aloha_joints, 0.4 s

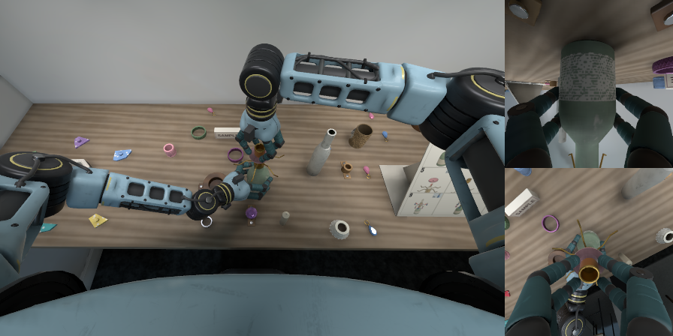R joints 84 21 -90 97 84 -89 -160, 434 -17 230, 0 0 -100, -54 -84 0, 24, tips 18 -20 131, 19 20 131, -19 20 131, -19 -20 131. L joints 60 34 -118 102 -43 -35 22, 439 -19 74, 60 -66 -44, 74 67 0, 66, tips 18 39 130, 19 -43 131, -19 -37 131, -19 34 131. Torso joints 781. Base. Head 0 60. Camera 120 0 684, 49 0 -87, 0 -100 0
[1.044, 0.592, -2.063, 1.779, -0.743, -0.614, 0.386, 0.59, 0.018, 0.039, 0.130, 0.019, -0.043, 0.131, -0.019, -0.037, 0.131, -0.019, 0.034, 0.131, 1.464, 0.359, -1.567, 1.700, 1.466, -1.554, -2.801, 0.22, 0.018, -0.020, 0.131, 0.019, 0.020, 0.131, -0.019, 0.020, 0.131, -0.019, -0.020, 0.131, 0.781, 0.000, 0.000, 0.000, 0.001, 1.050]

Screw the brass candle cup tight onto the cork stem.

[1.038, 0.591, -2.064, 1.775, -0.752, -0.616, 0.390, 0.46, 0.019, 0.004, 0.120, 0.020, 0.011, 0.110, -0.018, 0.013, 0.109, -0.018, -0.012, 0.110, 1.464, 0.359, -1.567, 1.700, 1.466, -1.554, -2.798, 0.06, 0.018, -0.010, 0.131, 0.019, 0.012, 0.131, -0.019, 0.012, 0.131, -0.019, -0.013, 0.131, 0.781, 0.000, 0.000, 0.000, 0.001, 1.049]
